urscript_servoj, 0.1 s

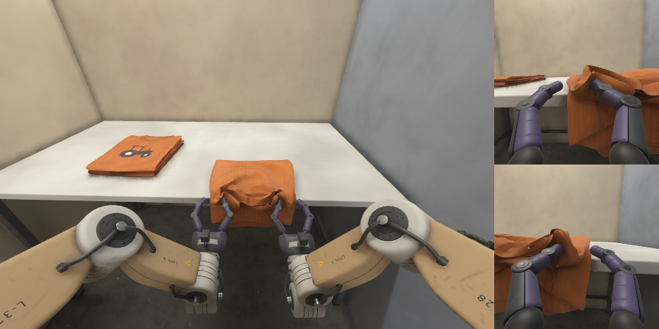R joints 86 -3 -145 85 -37 -116 -89, 552 -130 818, 94 2 35, 2 -100 0, 42, tips 0 -30 146, 0 29 147. L joints 83 -7 -139 78 -42 -114 -89, 559 103 819, 93 1 35, 1 -100 0, 42, tips 0 30 146, 0 -29 147. Torso joints 328. Base. Head 0 31. Camera 134 0 1218, 85 0 -53, 0 -100 0
servoj([1.5056, -0.0576, -2.5273, 1.4837, -0.6395, -2.0222, -1.5519]) # right
rq_move(170) # right
set_thumb([0.000, -0.030, 0.146]) # right
set_index([0.000, 0.029, 0.147]) # right
servoj([1.4568, -0.1157, -2.4329, 1.3632, -0.7357, -1.9873, -1.5512]) # left
rq_move(169) # left
set_thumb([0.000, 0.030, 0.146]) # left
set_index([0.000, -0.029, 0.147]) # left
set_torso([0.328])
set_base([0.000, 0.000, 0.0000])
set_head([0.0001, 0.5494])

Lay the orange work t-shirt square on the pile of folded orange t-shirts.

servoj([1.5321, -0.0228, -2.5070, 1.5512, -0.6500, -2.0064, -1.5601]) # right
rq_move(171) # right
servoj([1.4766, -0.0807, -2.4081, 1.4258, -0.7485, -1.9813, -1.5600]) # left
rq_move(170) # left
set_thumb([0.000, 0.029, 0.146]) # left
set_index([0.000, -0.030, 0.147]) # left
set_head([-0.0004, 0.5512])
